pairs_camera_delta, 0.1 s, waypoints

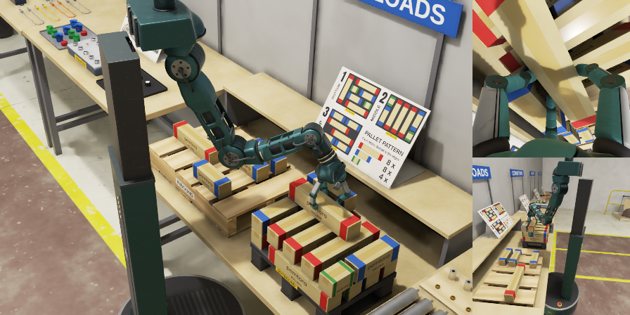R 300 139 1993, 0 84 55, -91 -23 35, 63, tips 0 -34 151, 45 26 153, -29 17 151. Base. Camera 1520, -1 -83 -56

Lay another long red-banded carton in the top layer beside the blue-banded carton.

position x=+0 y=-3 z=-2 rotation rx=-0.1 ry=+0.0 rz=+0.0 grip=-1 thumb thumb_x=+0 thumb_y=-11 thumb_z=+2 index index_x=-7 index_y=-4 index_z=+0 middle middle_x=-9 middle_y=+6 middle_z=+2 | base forward=+0 left=+0 turn_left=+0.0
